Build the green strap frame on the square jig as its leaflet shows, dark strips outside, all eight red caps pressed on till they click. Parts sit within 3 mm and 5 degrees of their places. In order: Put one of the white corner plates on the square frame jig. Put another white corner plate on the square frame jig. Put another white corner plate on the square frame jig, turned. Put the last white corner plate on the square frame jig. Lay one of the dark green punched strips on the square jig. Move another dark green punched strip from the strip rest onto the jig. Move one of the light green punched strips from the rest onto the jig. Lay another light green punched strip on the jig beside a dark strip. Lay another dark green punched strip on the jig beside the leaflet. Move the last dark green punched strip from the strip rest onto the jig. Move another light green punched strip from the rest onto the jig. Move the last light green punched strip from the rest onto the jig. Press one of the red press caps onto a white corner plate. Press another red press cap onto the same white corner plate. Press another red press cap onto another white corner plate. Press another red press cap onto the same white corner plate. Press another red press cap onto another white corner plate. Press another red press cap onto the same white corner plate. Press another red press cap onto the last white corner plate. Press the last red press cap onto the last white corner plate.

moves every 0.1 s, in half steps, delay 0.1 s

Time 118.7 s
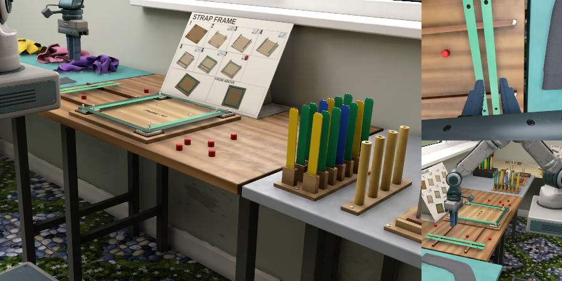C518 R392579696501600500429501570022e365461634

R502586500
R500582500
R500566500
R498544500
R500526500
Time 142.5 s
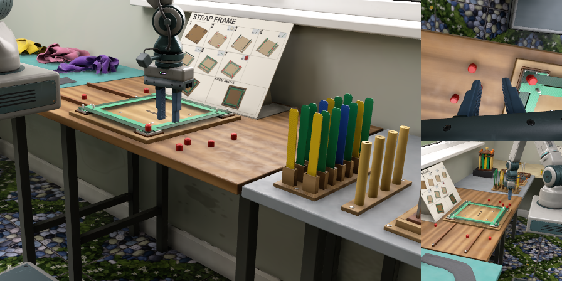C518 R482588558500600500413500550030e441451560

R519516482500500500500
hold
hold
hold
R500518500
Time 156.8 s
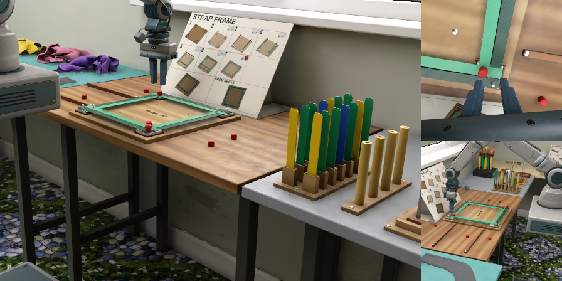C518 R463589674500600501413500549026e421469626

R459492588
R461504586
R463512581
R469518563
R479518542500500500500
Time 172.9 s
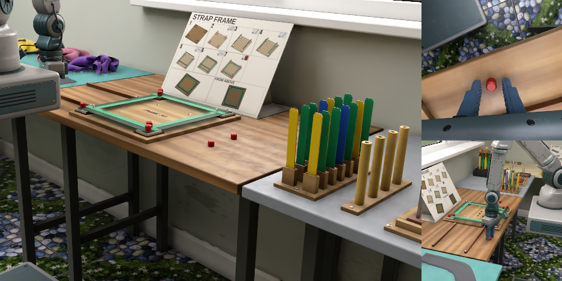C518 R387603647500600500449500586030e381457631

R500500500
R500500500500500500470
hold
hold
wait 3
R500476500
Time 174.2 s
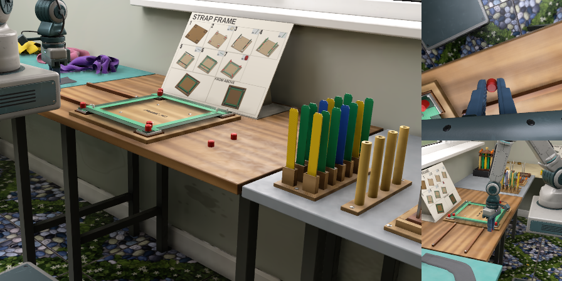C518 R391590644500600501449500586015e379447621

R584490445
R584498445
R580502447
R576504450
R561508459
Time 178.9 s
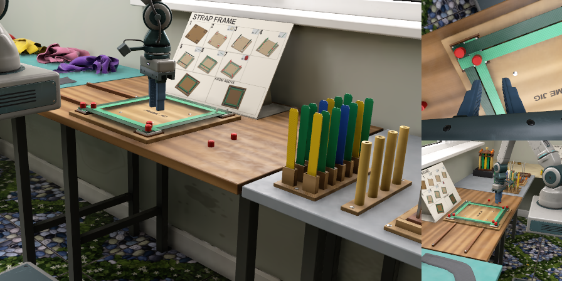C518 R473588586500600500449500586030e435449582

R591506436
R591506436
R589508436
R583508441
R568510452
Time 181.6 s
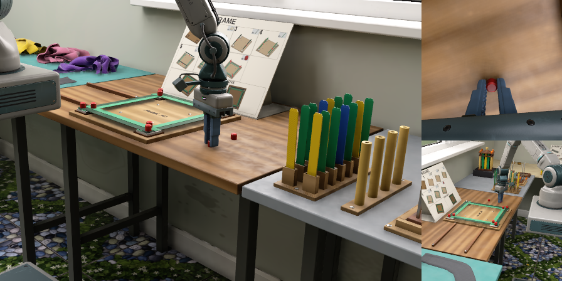C518 R506602562500600500449500586015e456471565

R499428532
R503432562
R507454590
R507476604
R505492612
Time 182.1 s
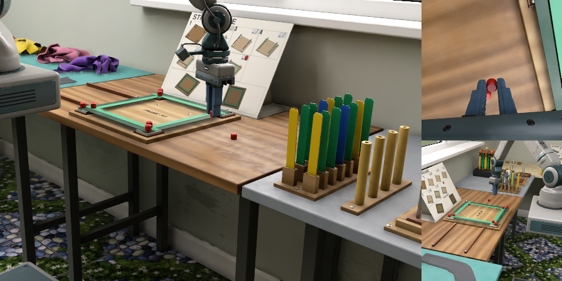C518 R507587577500600500449500586015e449462572

R507498612
R505502612
R505504612
R507504610
R506506602
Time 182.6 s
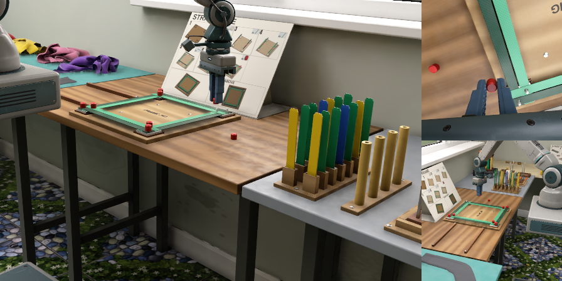C518 R509587607500600500449500586015e448466589

R505508584
R503508562
R501504532
R501500510
R500500500
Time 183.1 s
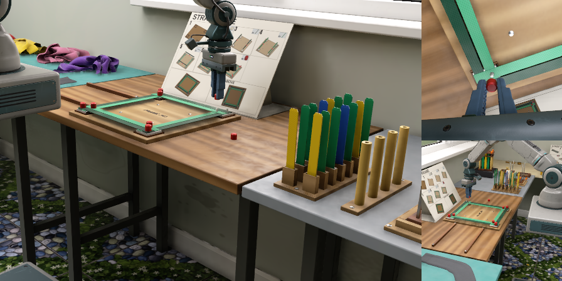C518 R510588624500600500449500586015e447473600

hold
hold
hold
R500518500
R500536500
R500536500
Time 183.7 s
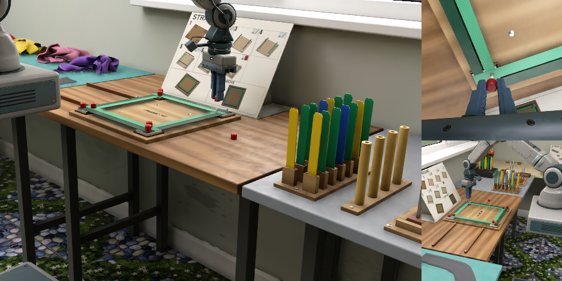C518 R510591624500600500449500586015e448473600

R502524500
R500516500
R500516500
R500514500
R500514500
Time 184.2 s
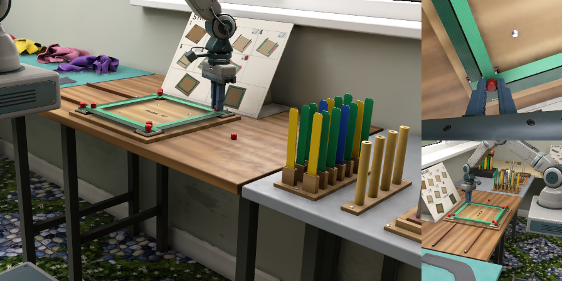C518 R510597624500600500449500586015e450478601

hold
hold
hold
R500504500
R500498500
R500496500
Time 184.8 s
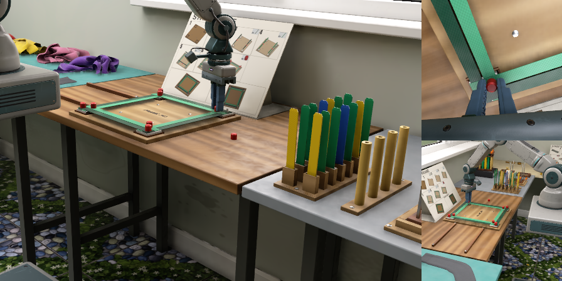C518 R510597624500600500449500586015e450478601

hold
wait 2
R500502500
R500504500500500500510
R500504500500500500509
hold
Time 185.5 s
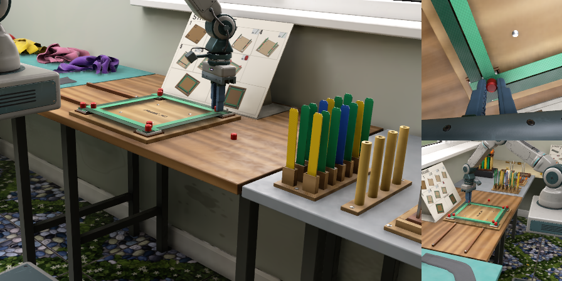C518 R510597624500600500449500586019e450478601

hold
hold
hold
R500478496
R503456486
R510452455
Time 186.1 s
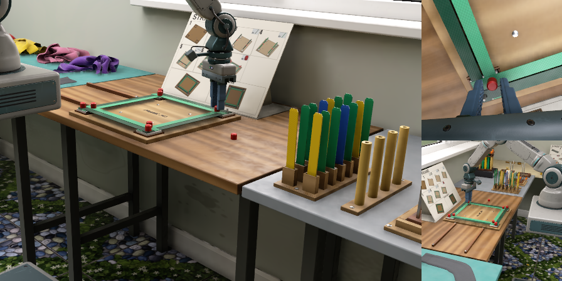C518 R510594623500600500449500586024e450477601

R518464424500500500506
R522480408
R524490404
R522500402
R522504404
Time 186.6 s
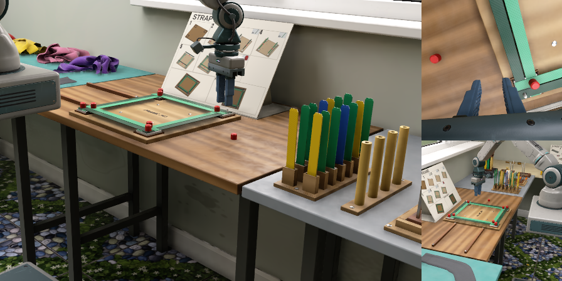C518 R515587602501600500449500586030e451470589

R522508408
R521512414
R516514432
R510514453
R504510476
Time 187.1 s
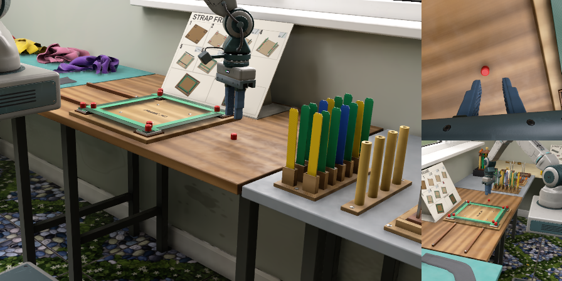C518 R520590580500600500449500586030e455471576

R501504492
hold
hold
R500518500
R500538500
R500546500
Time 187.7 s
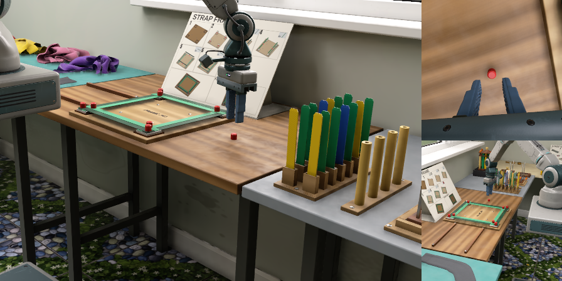C518 R521593578500600500449500586030e457473574

R500542500
R500532500
R500520500
R500510500
hold
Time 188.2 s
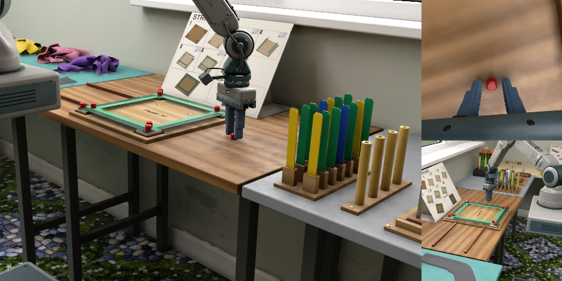C518 R521602578500600500449500586030e460480574

hold
R500498500500500500470
hold
hold
hold
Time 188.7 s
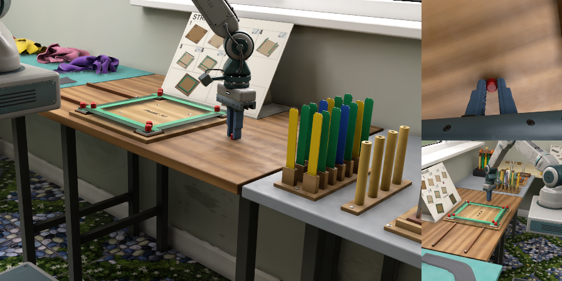C518 R521603578500600500449500586015e460480574

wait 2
R500474500
R498448504
R496430526
R496432554
R495452583
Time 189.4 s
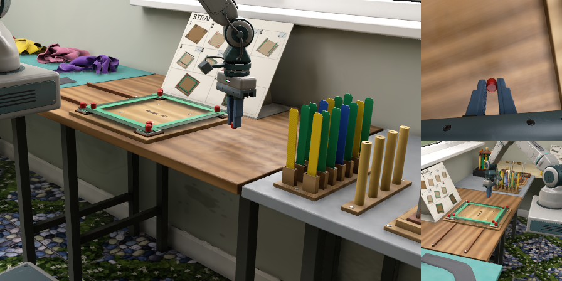C518 R520593580501600500449500586015e457474575

R492474599
R491492605
R491498605
R492504603
R494506597
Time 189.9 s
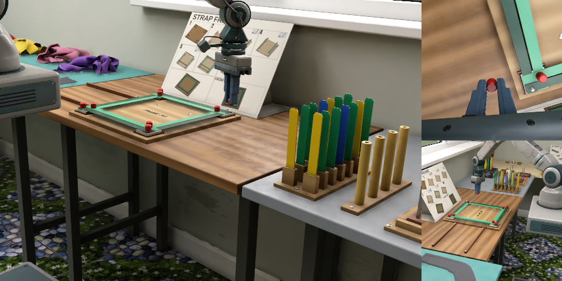C518 R519586606500600500449500586015e452472589

R494508579
R495506557
R498506528
R501502510
hold
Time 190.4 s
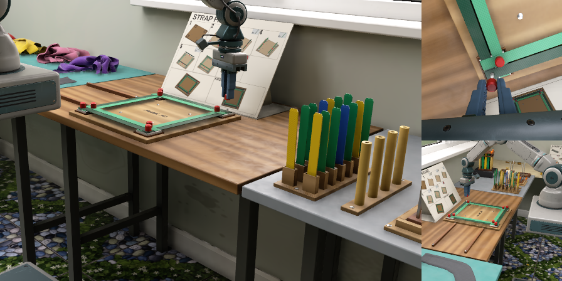C518 R517588624500600500449501586015e451478599

hold
R500518498
R500536498
R500538500
R500526500
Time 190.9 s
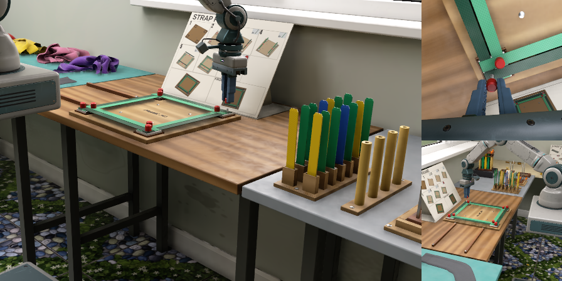C518 R518592624500600500449500586015e452480599

R500516500
R500514500
R500514500
R500514500
hold
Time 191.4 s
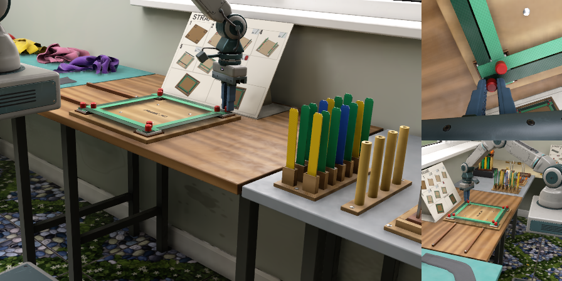C518 R518597624500600500449500586015e453483600

hold
hold
R500504500
R498498500
R498496500
hold
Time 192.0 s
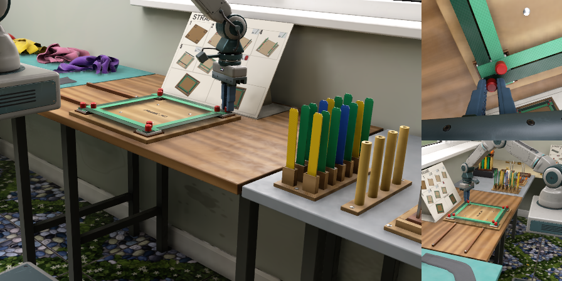C518 R518597624500600500449500586015e453483600

hold
hold
R500502500
R500504500500500500510
R500504500500500500509
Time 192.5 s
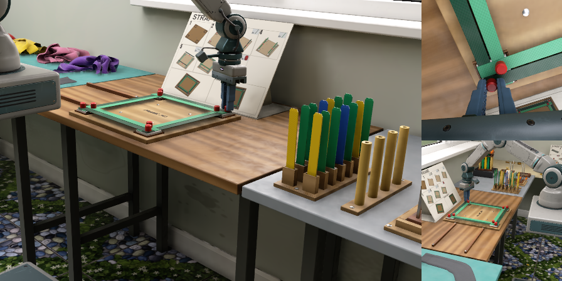C518 R518597624500600500449500586015e453483600

hold
hold
hold
hold
hold
hold
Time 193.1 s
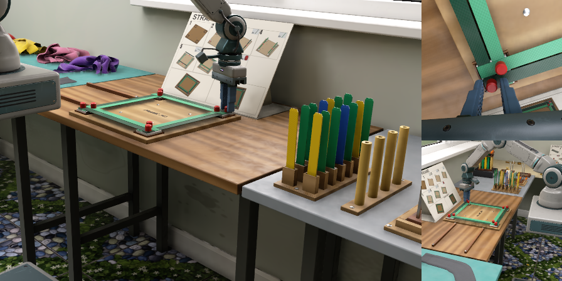C518 R518597624500600500449500586024e453483600

hold
hold
R500474500
R500446500
R492422499
R478412500500500500540
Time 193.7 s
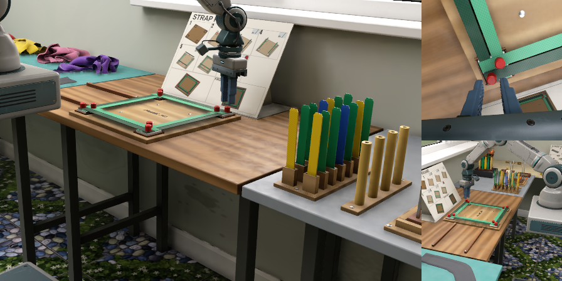C518 R517590624501600500449500586024e452480599

R462412501500500500540
R448422500498500500540
R448442498498500502524
R454462500
R474482498
